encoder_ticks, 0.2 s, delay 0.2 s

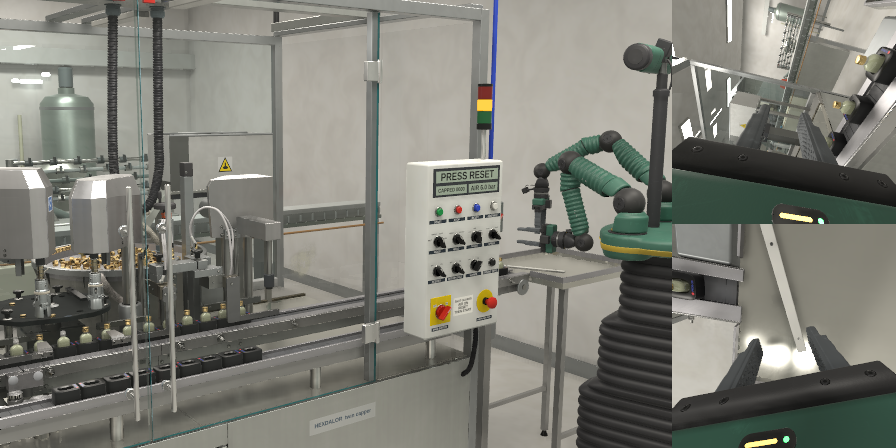R joints 19 45 27 82 -22 58 5, 571 -218 1156, -1 0 -100, 13 -99 0, 61. L joints -22 60 5 139 26 -109 -86, 518 91 1178, 100 0 0, 0 0 -100, 40. Torso joints 858. Base. Camera -796 2961 1693, 61 -77 -15, -78 -62 0
2269,2561,2351,2982,1797,2711,2101,61,1800,2730,2109,3628,2342,809,1066,40,858,0,0,2048

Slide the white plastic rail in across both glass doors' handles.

2252,2707,2343,2871,1741,2677,2069,52,1800,2731,2109,3629,2342,806,1067,40,858,0,0,2048
